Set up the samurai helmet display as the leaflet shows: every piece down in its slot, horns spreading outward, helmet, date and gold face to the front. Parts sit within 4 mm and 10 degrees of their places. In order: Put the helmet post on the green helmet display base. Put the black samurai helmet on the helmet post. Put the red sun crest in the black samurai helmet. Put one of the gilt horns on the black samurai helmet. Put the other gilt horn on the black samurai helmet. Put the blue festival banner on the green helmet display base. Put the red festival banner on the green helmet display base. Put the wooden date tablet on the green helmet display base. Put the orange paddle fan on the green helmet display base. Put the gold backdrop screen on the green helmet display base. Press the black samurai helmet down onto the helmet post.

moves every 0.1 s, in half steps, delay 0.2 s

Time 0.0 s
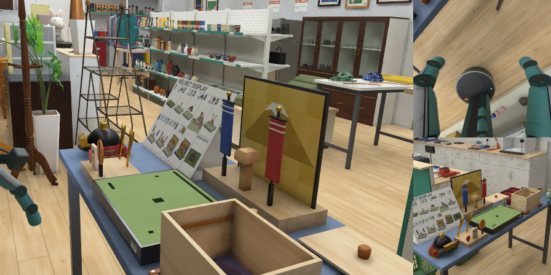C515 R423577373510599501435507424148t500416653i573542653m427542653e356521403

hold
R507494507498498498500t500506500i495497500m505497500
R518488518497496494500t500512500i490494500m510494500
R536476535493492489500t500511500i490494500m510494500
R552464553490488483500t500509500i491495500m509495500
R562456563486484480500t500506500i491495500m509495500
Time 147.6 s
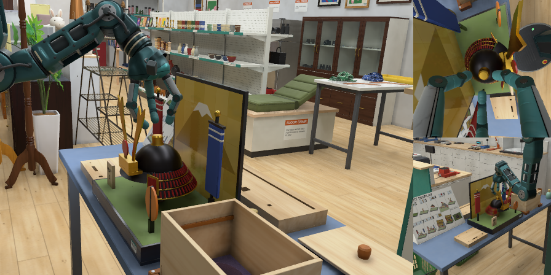C515 R473555472518598498405518527045t500470653i527515653m474515652e389529461

R500534500t500505500
R500518500502500498500t500505500i495497500m504498500
Rt500505500i495497500m504497500
R500500500t500505500i495497500m504498500
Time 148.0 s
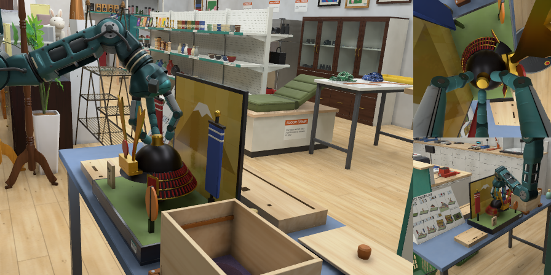C515 R474564473518598498405518527037t500474653i523513653m477514652e386529460

Rt500505500i495497500m504497500
Rt500505500i499499499m504497500
Rt500501499i497498498m502499499
Rt500510495i485491492m513493493
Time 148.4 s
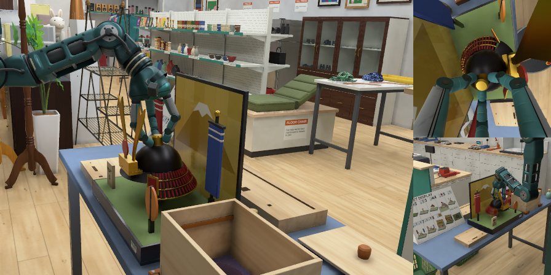C515 R474564473518598499405518527026t500480653i519511653m481511653e386529460

Rt500517491i476486486m522487487
Rt500518491i476486486m522487487
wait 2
Ri478487487
hold
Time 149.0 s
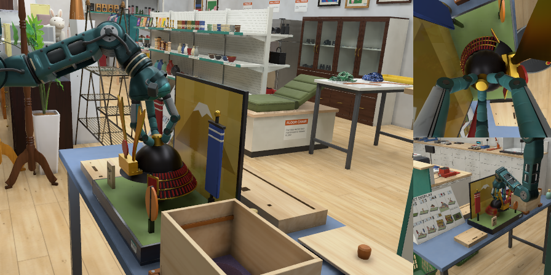C515 R474565473518598499405518527023t500481652i517510652m482510652e386529460

R502498502
hold
hold
hold
R504498502498500502500
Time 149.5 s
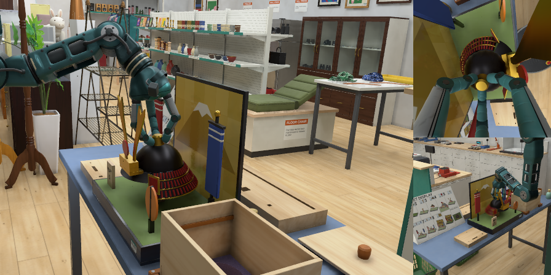C515 R474564473518598499405518527023t500481652i517510652m482510652e386529460

R509498505498500504500
R511498506495500505500
R511498506495500505500
R511496506497500506500t500518491i476486486m523487486
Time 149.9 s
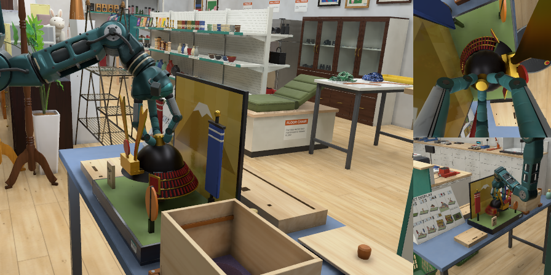C515 R475565473516599497405516527023t500481652i517510652m482510652e388529460

R509496505498500504500t500521489i474484483m526485483
Rt500523487i471483480m528484480
R500498500500500498500t500524486i470482478m529483479
R496498498
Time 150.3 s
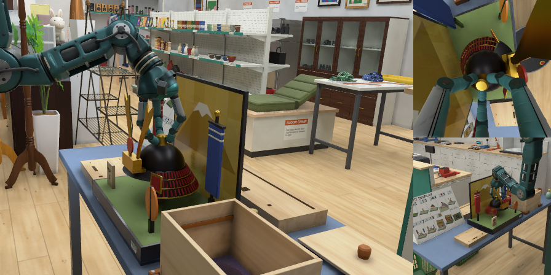C515 R476565474512599495404513527022t500481652i517510652m482510652e392529462

R496498498502500496500
Rt500519491i476486485m523486486
Rt500517492i478487487m521488488
hold
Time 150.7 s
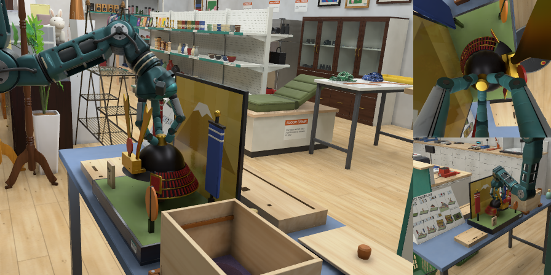C515 R476565474514599496405514527022t500482652i517510652m483510652e391529461

Rt500517491
R498500500t500513494i483490491m516490491
Rt500505498i494496497m506497497
Rt500499500i501500500m499500500
Rt500499500
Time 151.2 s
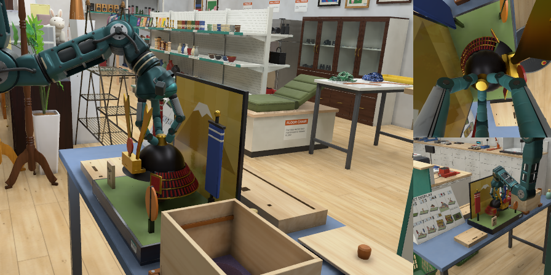C515 R476565474514599496405515527023t500481652i517510652m482510652e391529461

Rt500498500i501501500m499501500
Rt500498500i501501500m498501500
Rt500495500i503502500m496502500
Ri503502499
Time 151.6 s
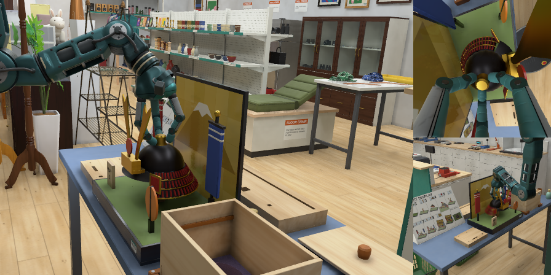C515 R476564474514599496405515527027t500479652i519511653m481511652e390529461

Ri503502499m498501500
hold
Rt500499500i501500500
Ri499500500
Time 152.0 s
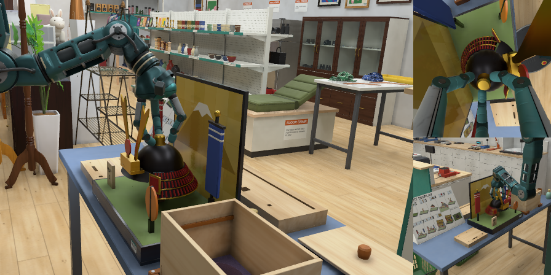C515 R476564474514599496405515527036t500474652i523513652m477513652e390529461

hold
hold
hold
hold
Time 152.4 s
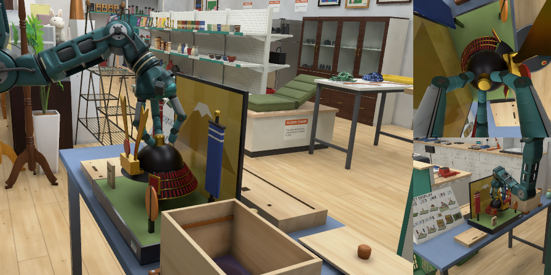C515 R476565474514599496405515527037t500474652i523513652m477513652e390529461

R500482500t500496500i503502500m496502500
R500460500t500497500i502501500m497502500
R502432500t500494500i505503500m494503500
R502410500
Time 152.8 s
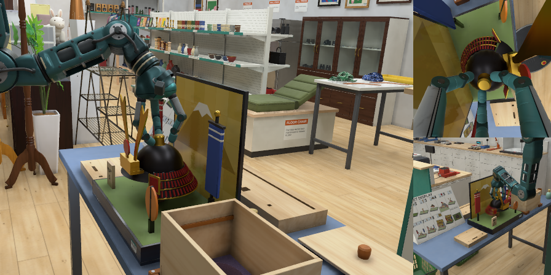C515 R476563474514599496405515527038t500473652i524514652m477513652e391529461

R502388500
R500380500
R500384500
R500400500
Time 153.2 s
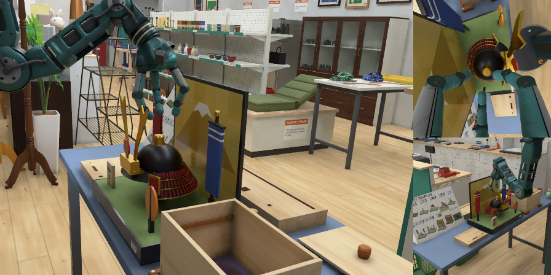C515 R476546474515599496405515527049t500467653i528516652m472516652e398528464

R500424500
R500450502
R500474500
hold
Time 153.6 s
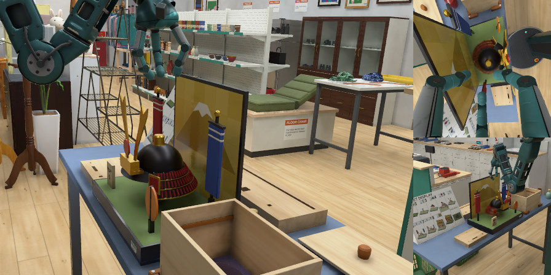C515 R476525474515599496405515527050t500467653i528516652m471517652e413524468

hold
hold
hold
hold
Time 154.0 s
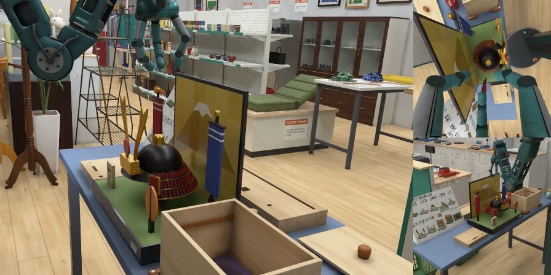C515 R476522474514599496405515527050t500467653i528516652m471517652e416522469

hold
hold
hold
hold
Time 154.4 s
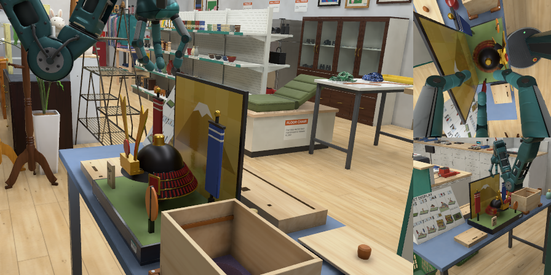C515 R476522474514599496405515527050t500467653i528516652m471517652e416522469

hold
hold
hold
hold
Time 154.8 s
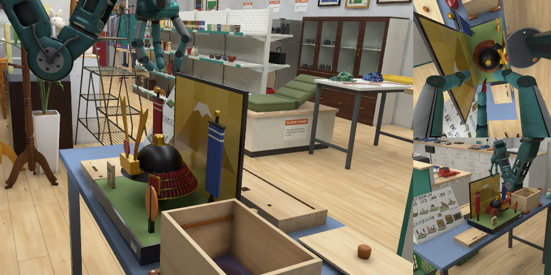C515 R476522474514599496405515527050t500467653i528516652m471517652e416522469

done
